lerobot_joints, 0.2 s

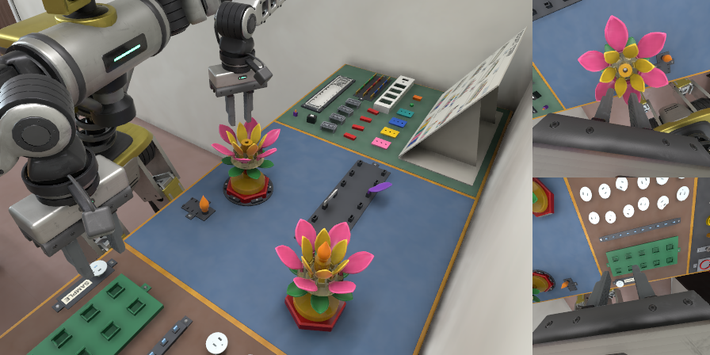R joints 107 84 -85 129 -74 106 59, 300 -330 237, 0 0 -100, -21 -98 0, 38. L joints 109 41 -97 135 -77 83 -130, 282 113 182, 0 -1 -100, -68 -74 1, 27. Torso joints 394. Base. Camera 607 -522 633, -28 69 -66, 92 39 1
{"right_j1.pos": 106.9, "right_j2.pos": 84.3, "right_j3.pos": -84.8, "right_j4.pos": 128.6, "right_j5.pos": -74.5, "right_j6.pos": 106.0, "right_j7.pos": 58.7, "right_grip.pos": 35, "left_j1.pos": 108.5, "left_j2.pos": 40.7, "left_j3.pos": -97.5, "left_j4.pos": 135.2, "left_j5.pos": -76.6, "left_j6.pos": 83.2, "left_j7.pos": -129.7, "left_grip.pos": 24, "t1.pos": 393.6, "forward.pos": 0.0, "left.pos": 0.0, "turn_left.pos": 0.0}

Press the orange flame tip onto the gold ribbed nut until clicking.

{"right_j1.pos": 106.8, "right_j2.pos": 84.4, "right_j3.pos": -84.9, "right_j4.pos": 128.6, "right_j5.pos": -74.6, "right_j6.pos": 105.9, "right_j7.pos": 58.6, "right_grip.pos": 35, "left_j1.pos": 115.2, "left_j2.pos": 33.4, "left_j3.pos": -94.2, "left_j4.pos": 130.9, "left_j5.pos": -67.5, "left_j6.pos": 83.5, "left_j7.pos": -109.0, "left_grip.pos": 32, "t1.pos": 394.2, "forward.pos": 0.0, "left.pos": 0.0, "turn_left.pos": 0.0}
